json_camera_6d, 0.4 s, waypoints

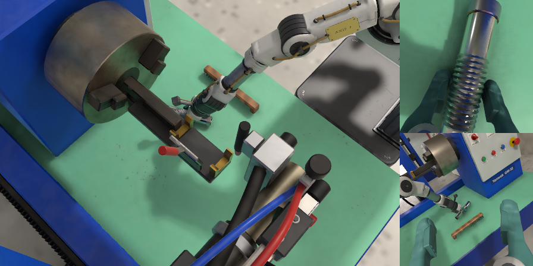R 444 -608 1248, -92 38 -11, -38 -76 53, 72. L -48 -64 1433, -49 22 84, 28 -88 39, 35. Camera 1304, 1 -41 -91
{"right": {"position": [0.444, -0.608, 1.248], "rotation": [-0.123, -0.526, -0.841, -0.378, -0.759, 0.530], "gripper": 0.072}, "left": {"position": [-0.048, -0.064, 1.433], "rotation": [-0.826, -0.425, -0.371, 0.278, -0.878, 0.388], "gripper": 0.035}}

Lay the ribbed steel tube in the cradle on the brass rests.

{"right": {"position": [0.444, -0.608, 1.248], "rotation": [-0.122, -0.526, -0.842, -0.378, -0.759, 0.529], "gripper": 0.072}, "left": {"position": [-0.048, -0.066, 1.426], "rotation": [-0.826, -0.426, -0.370, 0.279, -0.878, 0.389], "gripper": 0.022}}
